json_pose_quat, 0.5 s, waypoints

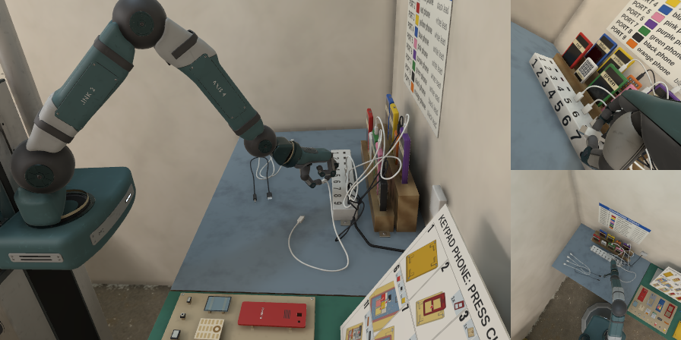R 610 282 64, 26 12 -96, 86 42 28, 4, tips 18 33 107, 19 58 109, 7 45 62. Base. Camera 611 -655 606, -17 87 -46, 99 13 -11
{"arm": {"position": [0.610, 0.282, 0.064], "rotation": [0.077, 0.526, 0.838, 0.121], "gripper": 0.004, "thumb": [0.018, 0.033, 0.107], "index": [0.019, 0.058, 0.109], "middle": [0.007, 0.045, 0.062]}, "base": [0.000, 0.000, 0.000]}

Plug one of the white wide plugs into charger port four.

{"arm": {"position": [0.629, 0.331, 0.080], "rotation": [0.273, 0.318, 0.905, 0.079], "gripper": 0.000, "thumb": [0.020, 0.052, 0.096], "index": [0.023, 0.037, 0.095], "middle": [0.007, 0.045, 0.063]}}
